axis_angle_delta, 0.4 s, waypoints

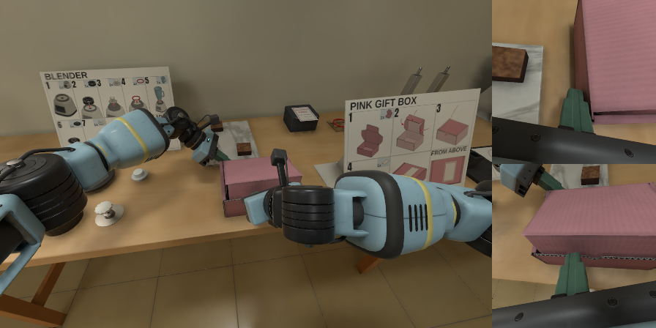R 492 -25 103, 66 29 -69, 40 -92 0, 0. L 667 54 51, -3 -71 -71, -100 4 0, 0. Base. Head 0 43. Camera 204 0 478, 73 0 -68, 0 -100 0

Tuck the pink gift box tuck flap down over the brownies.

right position: 0.0 0.0 6.5; rotation: -0.30 0.94 0.17 2.5
left position: 0.0 0.0 0.0; rotation: 0.08 -0.10 0.99 0.6
base: 0.0 0.0 0.0
head: -0.1 0.0
